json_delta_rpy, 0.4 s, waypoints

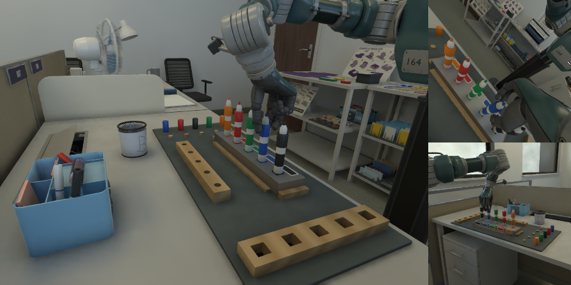R 505 -70 132, 0 1 -100, -95 -31 0, 34, tips 15 22 125, 23 71 125, 6 71 125, -10 40 66, -21 39 59. Base. Camera 840 393 304, -38 -85 -36, -92 40 3

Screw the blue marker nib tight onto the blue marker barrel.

{"arm": {"position": {"x": -0.3, "y": 1.3, "z": -0.5}, "rotation": {"roll": -1.0, "pitch": 0.1, "yaw": 52.1}, "thumb": {"thumb_x": -0.4, "thumb_y": -0.6, "thumb_z": 0.0}, "index": {"index_x": 0.5, "index_y": 0.9, "index_z": 0.5}, "middle": {"middle_x": 0.0, "middle_y": -0.2, "middle_z": -0.1}, "ring": {"ring_x": -0.1, "ring_y": 0.1, "ring_z": -0.6}, "little": {"little_x": 0.2, "little_y": 0.4, "little_z": -0.1}}, "base": {"forward": -0.1, "left": -0.2, "turn_left": 0.0}}
